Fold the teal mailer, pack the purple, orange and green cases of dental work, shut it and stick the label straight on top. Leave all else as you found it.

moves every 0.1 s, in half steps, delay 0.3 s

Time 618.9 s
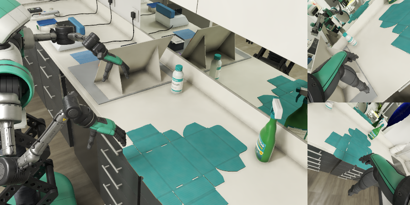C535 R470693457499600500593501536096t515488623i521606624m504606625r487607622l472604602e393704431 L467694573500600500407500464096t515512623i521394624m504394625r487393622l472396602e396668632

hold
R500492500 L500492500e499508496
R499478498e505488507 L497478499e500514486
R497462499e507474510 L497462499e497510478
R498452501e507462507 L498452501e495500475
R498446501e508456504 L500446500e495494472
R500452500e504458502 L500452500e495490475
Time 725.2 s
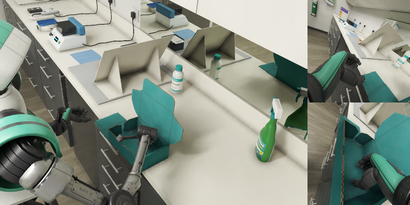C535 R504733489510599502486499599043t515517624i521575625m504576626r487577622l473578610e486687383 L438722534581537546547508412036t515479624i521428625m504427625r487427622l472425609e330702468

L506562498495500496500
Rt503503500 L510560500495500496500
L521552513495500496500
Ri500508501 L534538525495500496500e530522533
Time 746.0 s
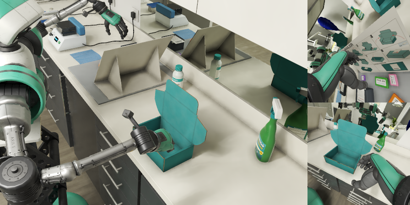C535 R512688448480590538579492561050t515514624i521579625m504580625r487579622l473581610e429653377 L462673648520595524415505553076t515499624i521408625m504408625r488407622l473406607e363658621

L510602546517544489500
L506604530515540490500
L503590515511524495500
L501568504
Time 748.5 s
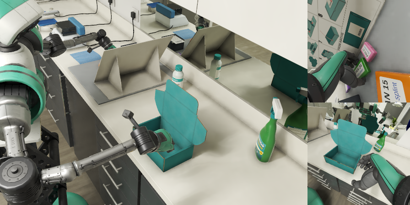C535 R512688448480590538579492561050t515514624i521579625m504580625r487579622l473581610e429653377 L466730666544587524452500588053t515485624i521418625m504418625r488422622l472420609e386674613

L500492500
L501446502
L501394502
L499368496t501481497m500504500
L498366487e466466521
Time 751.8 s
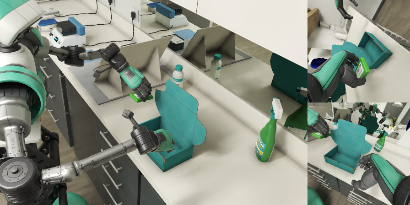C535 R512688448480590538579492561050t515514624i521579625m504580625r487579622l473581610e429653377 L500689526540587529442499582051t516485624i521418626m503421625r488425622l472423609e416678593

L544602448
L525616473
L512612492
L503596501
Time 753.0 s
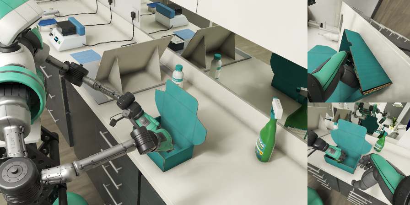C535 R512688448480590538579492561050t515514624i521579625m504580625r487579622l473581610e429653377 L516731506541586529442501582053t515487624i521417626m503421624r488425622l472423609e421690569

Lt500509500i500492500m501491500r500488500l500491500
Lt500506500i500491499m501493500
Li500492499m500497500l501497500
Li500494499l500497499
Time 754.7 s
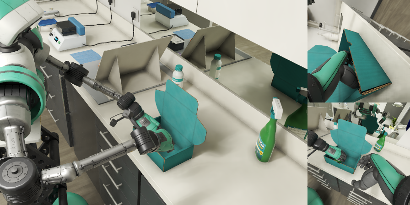C535 R512688448480590538579492561050t515514624i521579625m504580625r487579622l473581610e429653377 L516731507541587529442500582071t515495624i521408626m504411625r488411622l472410609e421690569

L497404502t500509500i500492500m500492500r500491500l500492497
L493388507i500493500
L470398535l499495498
L448416565e480480570
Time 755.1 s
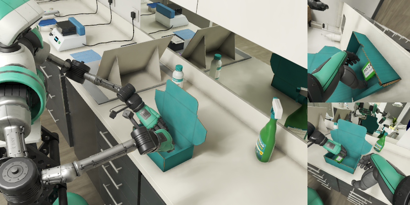C535 R512688448480590538579492561050t515514624i521579625m504580625r487579622l473581610e429653377 L516718507541586529442500582074t515497624i521407626m504409625r488409622l473408608e423687571

L434428581
L431432586
L433434587l500499500
L438436591
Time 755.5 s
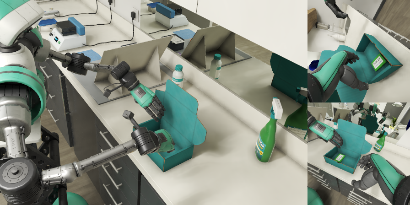C535 R512688448480590538579492561050t515514624i521579625m504580625r487579622l473581610e429653377 L509697516542586529443500582087t515504624i521402626m504403625r488402622l472402606e423681580

L450438597
L462438604499498503500
L473440609499492503500
L482442612499486503500
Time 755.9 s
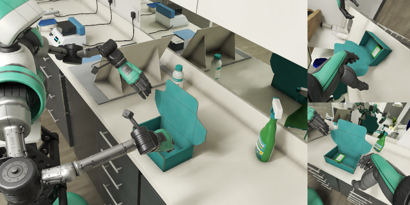C535 R512688448480590538579492561050t515514624i521579625m504580625r487579622l473581610e429653377 L495683536542586529443501582087t515504624i521402626m504403625r488402622l472403606e413678597

L488444613498480504500
L489444612498476504500
L489444612498476501500
L488446613498478501500
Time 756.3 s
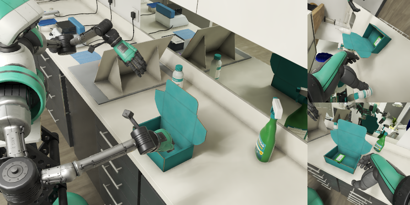C535 R512688448480590538579492561050t515514624i521579625m504580625r487579622l473581610e429653377 L489670560539587531437501578087t515504624i521402626m504403625r488402622l472403606e402671608

L483454616498478501500
L477466618499476503500
L469480618498476504500
L464492617497478502500
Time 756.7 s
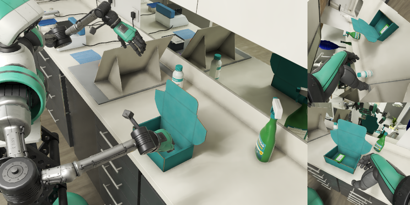C535 R512688448480590538579492561050t515514624i521579625m504580625r487579622l473581610e429653377 L486658584532588535425501566087t515504624i521402626m504403625r488402622l472403606e394664615

L461502616498478501500
L457512614498476501500
L452528610498476501500
L449542603499478503500e405454507
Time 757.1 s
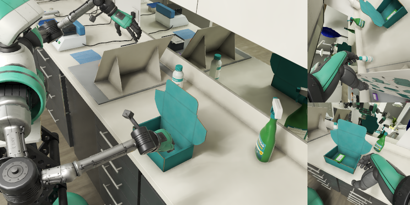C535 R512688448480590538579492561050t515514624i521579625m504580625r487579622l473581610e429653377 L479655610524589538414501552087t515504624i521402626m504403625r488402622l472403606e383659620

L452550586499480503500e405414502
L457552568500482500500e408374493
L455558565498482501500e432374481
L447564575498480501500
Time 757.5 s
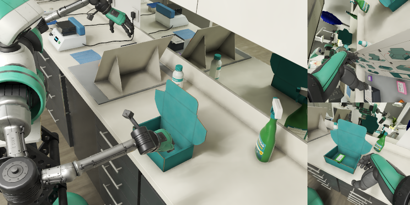C535 R512688448480590538579492561050t515514624i521579625m504580625r487579622l473581610e429653377 L469662634516590540407501536087t515504624i521402626m504403625r488402622l472403606e365652622

L444570582498478501500
L443572587498476501500
L444576584498480501500
L443578583498488501500
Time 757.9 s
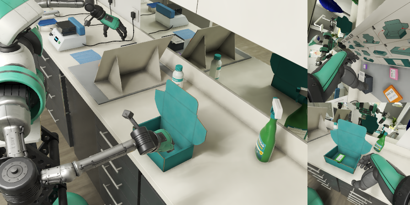C535 R512688448480590538579492561050t515514624i521579625m504580625r487579622l473581610e429653377 L458675650509591541403500522087t515504624i521402626m504403625r488402622l472403606e350628619

L449580571498494501500
L465590548
L481592525
L494580509
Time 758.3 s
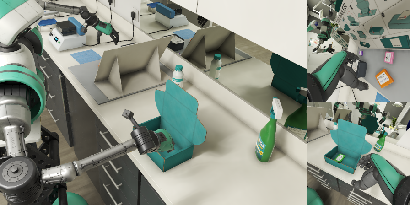C535 R512688448480590538579492561050t515514624i521579625m504580625r487579622l473581610e429653377 L445692668504592540400500510087t515504624i521402626m504403625r488402622l472403606e347625618

L498556501
L499524498
hold
hold
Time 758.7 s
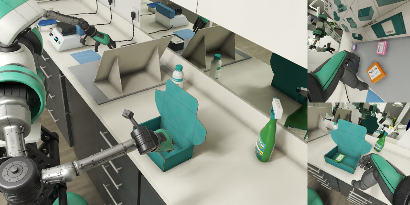C535 R512688448480590538579492561050t515514624i521579625m504580625r487579622l473581610e429653377 L442711673503592540400500509087t515504624i521402626m504403625r488402622l472403606e349632620

hold
hold
L495538506
L489574512
L490580510
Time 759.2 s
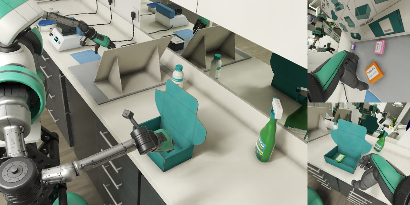C535 R512688448480590538579492561050t515514624i521579625m504580625r487579622l473581610e429653377 L442712673503592540400500509087t515504624i521402626m504403625r488402622l472403606e350633620

L495566503t500497500i500502500m500503500r500503500l500503501
L498544501t500491500i500507500m500508500r500508500l500508503
L499524498t500488500i500511500m500512500r500512500l500512503
L500508500t499488500i500510500m500512500r500512500l500506501
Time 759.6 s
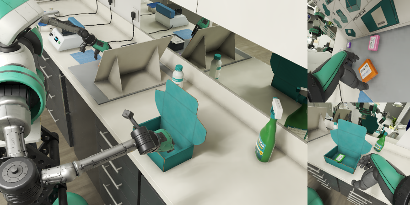C535 R512688448480590538579492561050t515514624i521579625m504580625r487579622l473581610e429653377 L440724675503592540400499509087t515504624i521402626m504403625r488402622l472403606e352640621

Lt499489500i500510500m500511500r500511500l499501499
Lt500501500i500511500m500501500r500505500l499497498
L498504501t500494500i500501500m501502500r500501500l499497498
Lt501485499i500502500m501504499r500498500l499497498
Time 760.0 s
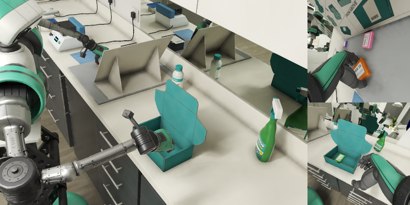C535 R512688448480590538579492561050t515514624i521579625m504580625r487579622l473581610e429653377 L440731675504592540400500509066t515493624i521410626m504414625r488414622l473417611e353643621

Lt501477498i500504500m500506499l499497498
Lt501480498i500506500l499497498
Lt501480498i500510500m500511499r500503500l499500498
Li500511500
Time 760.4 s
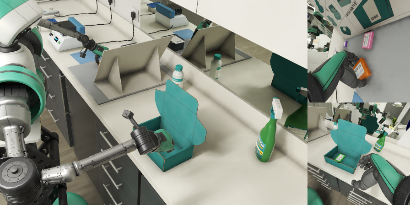C535 R512688448480590538579492561050t515514624i521579625m504580625r487579622l473581610e429653377 L440731675504591540400500509062t515490624i520413625m504414626r488418622l474418611e353643621

hold
L498494501m501511498
L498448501t500480497r500503500
L501396502
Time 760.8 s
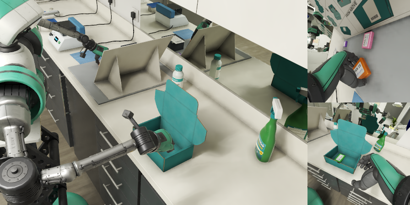C535 R512688448480590538579492561050t515514624i521579625m504580625r487579622l473581610e429653377 L440731675504591540400500509061t516489625i520413625m504414626r488419622l473419610e353643621

L503370498
L508368487
L520378472
L534388455
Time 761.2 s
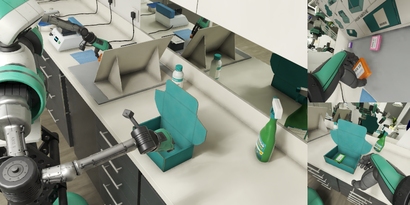C535 R512688448480590538579492561050t515514624i521579625m504580625r487579622l473581610e429653377 L440716675503591540400500509061t516490624i521414626m504414625r488420622l473418609e351637621

L546404437500508500500
L555418424500514500500
L557424417500518500500e512500504
L559428416500520500500
